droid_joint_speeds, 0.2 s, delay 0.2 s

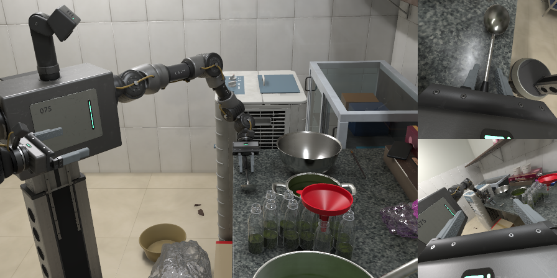R joints 53 44 -17 129 -53 30 -78, 399 -112 1275, -10 99 -7, 98 8 -18, 110. L joints 25 95 -101 78 29 44 -114, 276 652 846, 53 -49 -69, -67 -74 0, 36. Torso joints 772. Camera 1372 -499 1728, -69 59 -42, 67 75 -3

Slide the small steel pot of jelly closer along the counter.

[0.01, 0.00, 0.01, 0.00, 0.00, 0.01, 0.02, 0.00, 0.46, 0.44, 0.11, 0.53, -0.80, -0.14, -0.38, 0.68, -0.006]
